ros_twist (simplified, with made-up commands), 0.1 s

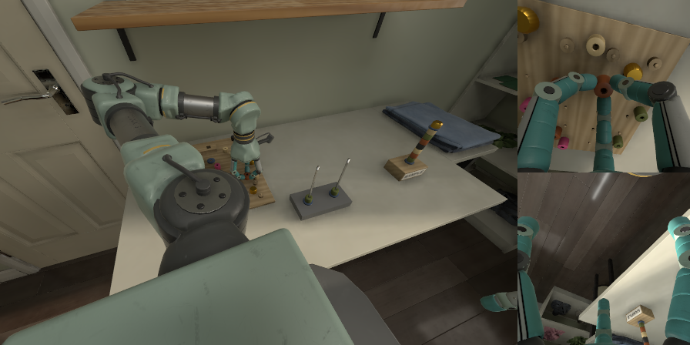R 450 -34 227, 0 0 -100, 0 100 0, 142, tips 0 -82 147, 71 41 147, -71 41 147. L 195 524 61, 0 0 -100, 62 -79 0, 18, tips 0 17 146, 15 -9 146, -15 -8 146. Base. Head 67 46. Camera 54 77 551, 27 64 -72, 92 -38 0

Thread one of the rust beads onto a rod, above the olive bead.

right_twist: {linear: {x: 0.000, y: 0.000, z: 0.000}, angular: {x: 0.00, y: 0.00, z: 0.00}}
right_gripper: {position: 0.142}
right_thumb: {thumb_x: 0.000, thumb_y: 0.000, thumb_z: 0.000}
right_index: {index_x: 0.000, index_y: 0.000, index_z: 0.000}
right_middle: {middle_x: 0.000, middle_y: 0.000, middle_z: 0.000}
left_twist: {linear: {x: 0.135, y: -0.099, z: 0.165}, angular: {x: 0.00, y: 0.00, z: 0.48}}
left_gripper: {position: 0.003}
left_thumb: {thumb_x: 0.000, thumb_y: 0.000, thumb_z: 0.000}
left_index: {index_x: 0.000, index_y: 0.000, index_z: 0.000}
left_middle: {middle_x: 0.000, middle_y: 0.000, middle_z: 0.000}
cmd_vel: {linear: {x: 0.000, y: 0.000}, angular: {z: 0.00}}
head: {pan: 0.00, tilt: 0.00}
